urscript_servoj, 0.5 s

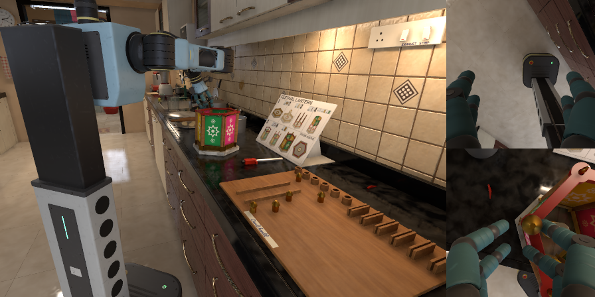R joints 86 29 -89 83 -116 88 1, 594 -158 216, 32 -22 -92, -58 -82 0, 35, tips 18 -22 131, 19 29 131, -19 10 126, -19 -22 132. L joints 127 67 -105 122 112 -99 144, 378 252 359, 0 0 -100, 0 -100 0, 112, tips 19 66 131, 19 -66 131, -19 -66 131, -19 66 131. Torso joints 792. Base. Camera -601 -662 415, 90 30 -32, 32 -95 1
servoj([1.4939, 0.5018, -1.5579, 1.4565, -2.0311, 1.5370, 0.0123]) # right
rq_move(174) # right
set_thumb([0.018, -0.022, 0.131]) # right
set_index([0.019, 0.029, 0.131]) # right
set_middle([-0.019, 0.010, 0.126]) # right
set_ring([-0.019, -0.022, 0.132]) # right
servoj([2.2189, 1.1728, -1.8398, 2.1258, 1.9541, -1.7219, 2.5205]) # left
rq_move(0) # left
set_thumb([0.019, 0.066, 0.131]) # left
set_index([0.019, -0.066, 0.131]) # left
set_middle([-0.019, -0.066, 0.131]) # left
set_ring([-0.019, 0.066, 0.131]) # left
set_torso([0.792])
set_base([0.000, 0.000, 0.0000])

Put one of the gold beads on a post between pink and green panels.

servoj([1.5593, 0.6243, -1.5010, 1.5854, -1.9554, 1.6414, 0.0362]) # right
rq_move(173) # right
set_thumb([0.018, -0.025, 0.131]) # right
set_index([0.019, 0.026, 0.131]) # right
set_middle([-0.019, 0.040, 0.131]) # right
set_ring([-0.019, -0.025, 0.131]) # right
servoj([2.2195, 1.1741, -1.8394, 2.1268, 1.9546, -1.7226, 2.5206]) # left
set_base([0.000, 0.000, -0.0007])
